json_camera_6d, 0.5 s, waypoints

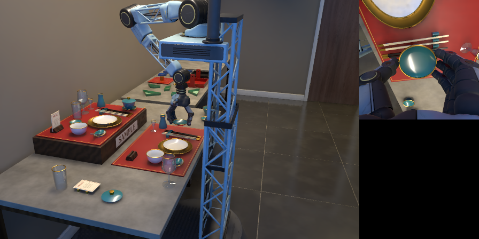R 2 6 1955, -4 93 37, -89 -20 40, 91, tips 0 -61 176, 30 44 178, 0 53 178, -30 46 178. Base. Camera 826, 2 -93 -37
{"arm": {"position": [0.002, 0.006, 1.955], "rotation": [-0.447, 0.311, -0.839, -0.894, -0.196, 0.403], "gripper": 0.091, "thumb": [0.000, -0.061, 0.176], "index": [0.030, 0.044, 0.178], "middle": [0.000, 0.053, 0.178], "ring": [-0.030, 0.046, 0.178]}, "base": [0.000, 0.000, 0.000]}

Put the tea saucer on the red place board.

{"arm": {"position": [0.081, 0.041, 2.035], "rotation": [-0.448, 0.317, -0.836, -0.893, -0.195, 0.405], "gripper": 0.076, "thumb": [0.000, -0.053, 0.176], "index": [0.030, 0.042, 0.178], "middle": [0.000, 0.043, 0.178], "ring": [-0.030, 0.042, 0.178]}, "base": [0.000, 0.000, 0.000]}
